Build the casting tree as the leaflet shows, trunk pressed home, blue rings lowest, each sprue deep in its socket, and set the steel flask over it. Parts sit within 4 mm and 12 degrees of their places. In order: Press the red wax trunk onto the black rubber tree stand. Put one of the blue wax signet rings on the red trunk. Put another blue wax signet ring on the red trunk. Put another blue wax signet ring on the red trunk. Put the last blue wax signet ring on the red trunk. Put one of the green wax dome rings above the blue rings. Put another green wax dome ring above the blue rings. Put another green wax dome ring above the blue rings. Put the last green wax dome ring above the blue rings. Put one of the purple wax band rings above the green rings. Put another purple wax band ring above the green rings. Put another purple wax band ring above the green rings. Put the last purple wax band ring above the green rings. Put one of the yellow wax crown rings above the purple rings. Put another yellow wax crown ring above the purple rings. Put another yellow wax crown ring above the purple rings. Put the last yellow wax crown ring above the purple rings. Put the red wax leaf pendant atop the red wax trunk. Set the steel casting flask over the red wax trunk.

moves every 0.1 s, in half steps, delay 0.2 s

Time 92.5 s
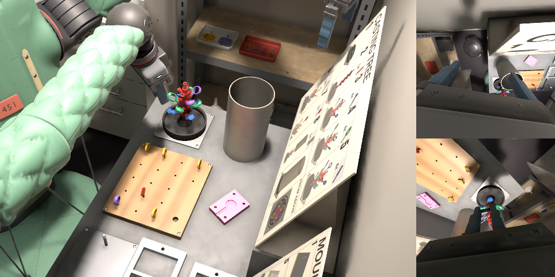C550 R484692447524597510457501590022e427626323 L573647451500600500441500419110e521617564

R508510506
hold
hold
hold
R497498499
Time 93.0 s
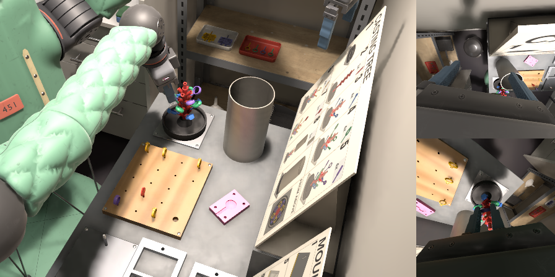C550 R486694448523597511458500591022e430628325 L573647451500600500441500419110e521617564

hold
R499500498499500503500
R500502500
R503504503
R504504505
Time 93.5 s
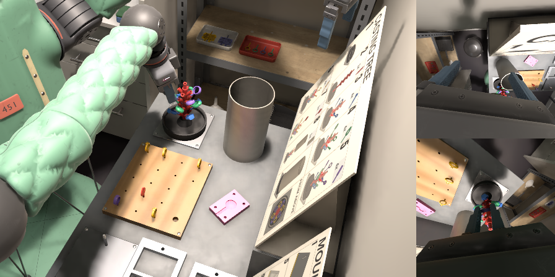C550 R486694448522597510458500591022e431628325 L573647451500600500441500419110e521617564

R503504503
R503504503
R503504501
hold
hold
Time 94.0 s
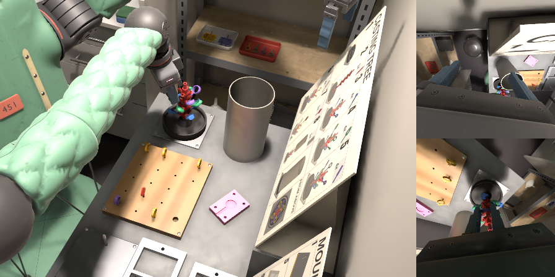C550 R488696449522597510458500591022e432629326 L573647451500600500441500419110e521617564

hold
R498498501500500500506
hold
hold
hold
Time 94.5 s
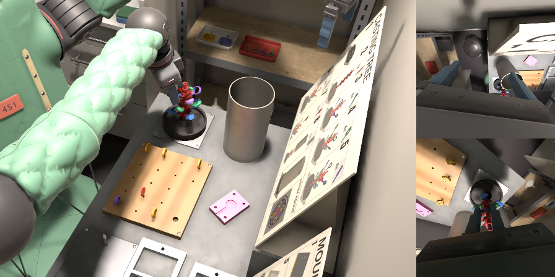C550 R488696449522597510458500591023e433629326 L573647451500600500441500419110e521617564

R495488497
R491476497
R486460488501502502500
R479446473502506508500
R473448446503516518500
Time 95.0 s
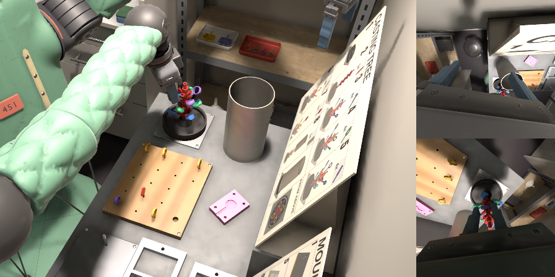C550 R487692448521597510458500591028e431627325 L573647451500600500441500419110e521617564

R468466410506530532500e444516442
R462490384507540544500e437532432
R460510372506542546500e434542428
R461524368502544547500e436546434
R460534372498542549500e440544443
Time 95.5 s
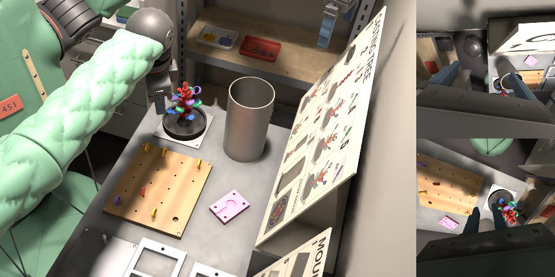C550 R479687425496599513485487598028e415631311 L573647451500600500441500419110e521617564

R457546375495542550500e447544451
R456552384492540549500e456542459
R453564397489538545500e462540464
R454570420490528536500e472540471
R459566450493518523500
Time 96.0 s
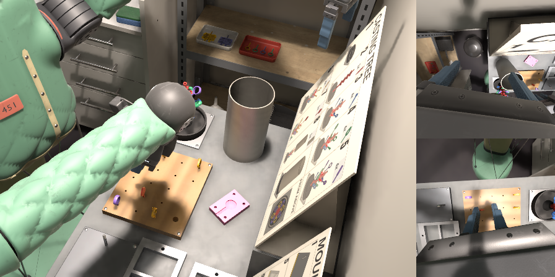C550 R469699394461591517526493596028e400640298 L573647451500600500441500419110e521617564

R469548480
R481528500
R490510503
hold
hold
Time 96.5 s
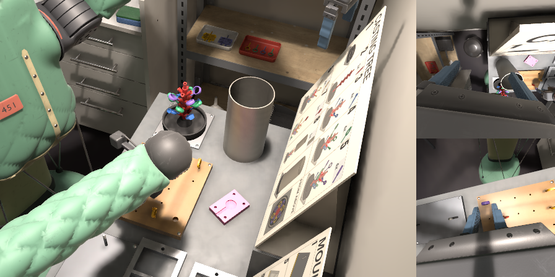C550 R463710388454587517534500594028e396646294 L573647451500600500441500419110e521617565

hold
hold
R494504500501500502500
R489512504
R485522505501500502500
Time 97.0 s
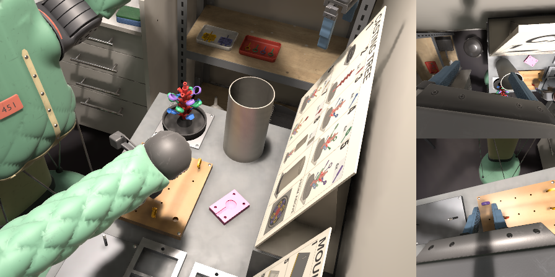C550 R463710388453587517534500594028e396646294 L573647451500600500441500419110e521617564

R481526506
R483524505
R487516504
R492508502
R496502501500500500493
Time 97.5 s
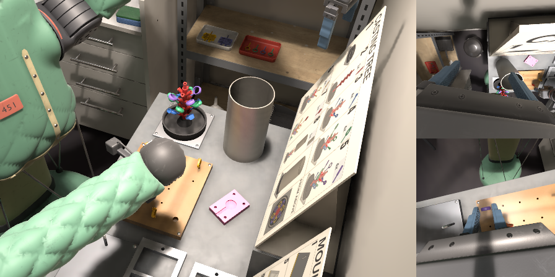C550 R459717389452586517534500594028e396649293 L573647451500600500441500419110e521617564

hold
hold
hold
R497494499
R497486499
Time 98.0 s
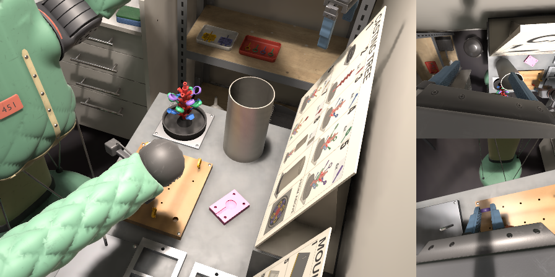C550 R459717389452586517534500594022e396649293 L573647451500600500441500419110e521617564

R498474501
R500458506497502499500
R503444518495504497500e509464514
R512430545487512492500e525438532
R522422571479518486500e541418550
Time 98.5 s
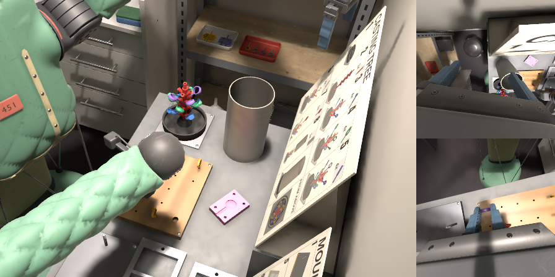C550 R460709391453587517535501594022e396644295 L573647451500600500441500419110e521617564

R529424594473524481500e555402569
R533428605470528478500
R535438613471532473500
R538448614473532473500
R541458617475532472500
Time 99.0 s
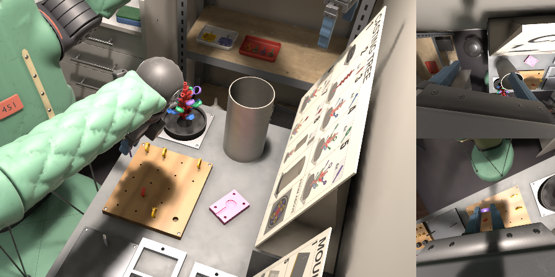C550 R467691415471596503556514581022e408618314 L573647451500600500441500419110e521617564

R542466621477532472500e559402637
R544478622478532469500e554408647
R546490620477532467500
R546506615481532466500
R550518606484530467500
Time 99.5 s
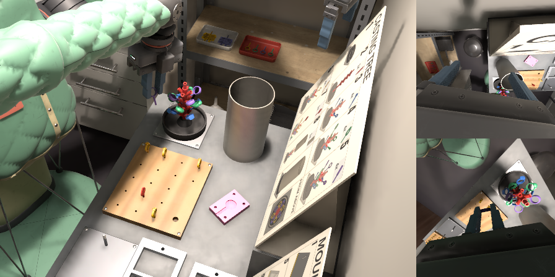C550 R479685446495599486580512558022e420591350 L573647451500600500441500419110e521617564

R546532574488522476500
R538538541493514483500
R525534507
R513524488501502496500
R504512486
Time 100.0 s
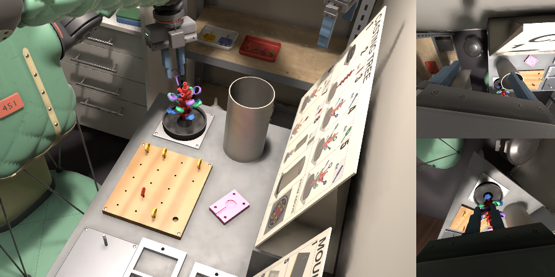C550 R490692463510596476590501543022e428584377 L573647451500600500441500419110e522616563

hold
hold
hold
hold
R497498497
